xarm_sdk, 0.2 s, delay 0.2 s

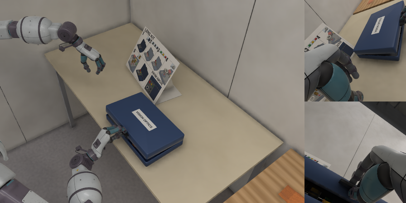R 679 -188 99, 96 -3 -28, 27 -3 96, 5, tips 22 43 153, 30 67 154, 6 69 154. L 765 199 201, 0 0 -100, -66 75 0, 32, tips 21 -32 153, 30 -84 154, 6 -84 154. Base. Camera 205 -986 1263, 45 53 -72, 78 -63 2
right.set_servo_cartesian([678.8, -187.8, 98.6, 106.0, -0.9, 87.9])
right.set_gripper_position(32)
right.move_thumb(21.7, 43.0, 153.1)
right.move_index(30.0, 67.3, 154.1)
right.move_middle(5.5, 68.5, 154.1)
left.set_servo_cartesian([764.6, 198.9, 201.3, -179.9, 0.0, -138.8])
left.set_gripper_position(231)
left.move_thumb(21.2, -31.6, 153.1)
left.move_index(29.8, -84.1, 154.3)
left.move_middle(5.9, -84.4, 154.5)
base.move(0.0, 0.0, 0.0)

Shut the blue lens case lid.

right.set_servo_cartesian([679.9, -188.3, 94.9, 106.1, -0.9, 87.9])
right.set_gripper_position(0)
right.move_thumb(22.3, 52.7, 150.1)
right.move_index(30.0, 64.3, 153.2)
right.move_middle(5.7, 66.8, 153.3)
left.set_servo_cartesian([764.8, 199.0, 200.6, -179.9, 0.0, -138.8])
left.set_gripper_position(232)
left.move_thumb(21.4, -31.1, 153.4)
left.move_index(29.4, -84.6, 155.1)
left.move_middle(5.9, -84.8, 154.4)
base.move(-0.1, 0.0, 0.0)
